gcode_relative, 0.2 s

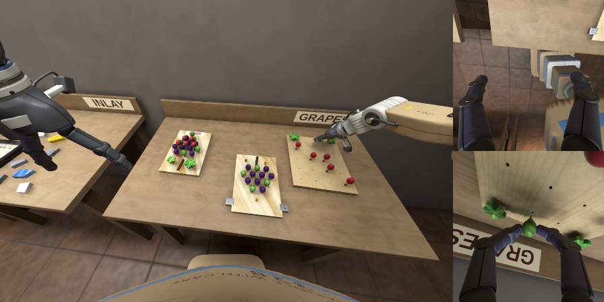R 620 -460 59, 55 -5 -84, -17 97 -17, 17, tips 0 -16 145, 0 18 146. L 274 270 321, 0 0 -100, 0 -100 0, 126, tips 0 75 146, 0 -74 147. Base. Camera 98 -1 558, 66 0 -75, -1 -100 0

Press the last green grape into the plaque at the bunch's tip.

T1 G91 G1 X-5.2 Y6.5 Z32.8 A0.0 B0.0 C0.0 S2.2
